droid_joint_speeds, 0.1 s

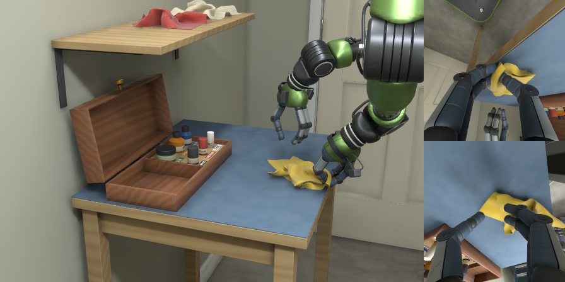R joints -28 -25 104 -35 -55 -110, 329 -135 77, 2 9 -100, -90 43 2, 33, tips 0 -26 145, 12 25 146, -12 25 147. L joints -89 -28 91 -52 -71 -28, 200 14 29, 25 -43 -87, 87 50 0, 0, tips 0 8 146, 12 -4 147, -12 -4 148. Torso joints 839. Base. Camera 92 1270 559, 30 -90 -33, -95 -31 0

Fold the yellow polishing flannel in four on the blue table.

[-0.16, 0.10, -0.09, -0.12, -0.48, 0.65, 0.71, 0.000, 0.000, 0.000, 0.000, 0.000, 0.000, 0.000, 0.000, 0.000, 0.00, 0.00, 0.00, 0.00, 0.00, 0.00, 1.00, 0.000, 0.000, 0.000, 0.000, 0.000, 0.000, 0.000, 0.000, 0.000, 0.000, 0.000, 0.000, 0.00]
